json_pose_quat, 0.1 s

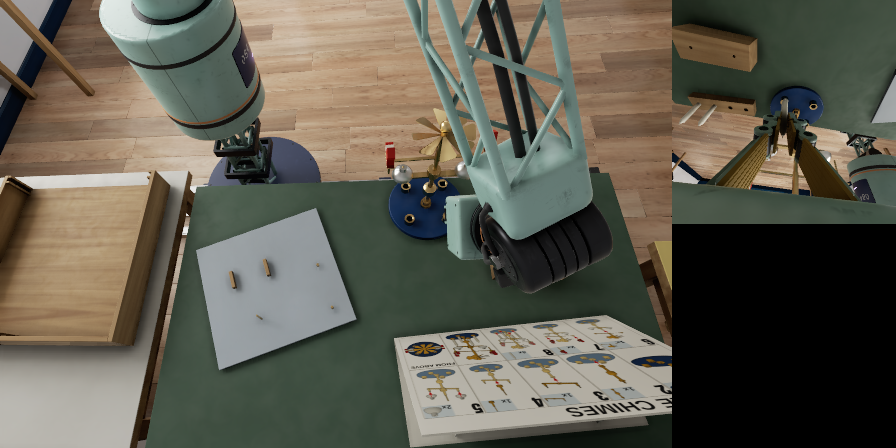R 629 -484 947, -1 50 -86, -100 -5 -1, 11. Camera 466 -801 1602, -10 41 -91, 99 3 -10
{"arm": {"position": [0.629, -0.484, 0.947], "rotation": [0.186, -0.699, 0.666, 0.184], "gripper": 0.011}}

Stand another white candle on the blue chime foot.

{"arm": {"position": [0.582, -0.465, 0.944], "rotation": [0.177, -0.702, 0.664, 0.190], "gripper": 0.008}}
